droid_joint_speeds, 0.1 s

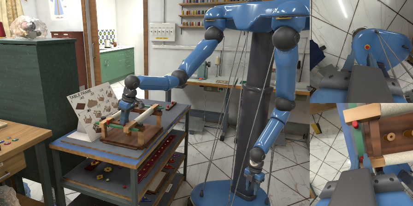R joints -1 45 54 -13 -92 60, 711 -253 962, 13 -23 -97, -87 -50 0, 15. L joints -2 -23 69 0 -46 2, 174 213 567, 0 0 -100, 0 -100 0, 38. Torso joints 722. Base. Camera 1280 782 1436, -57 -76 -30, -80 60 0

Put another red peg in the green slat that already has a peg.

[0.00, 0.00, -0.04, 0.00, 0.05, 0.01, 1.00, 0.00, 0.00, 0.00, 0.00, 0.00, 0.00, 0.60, 0.000, 0.000, 0.000, 0.00]
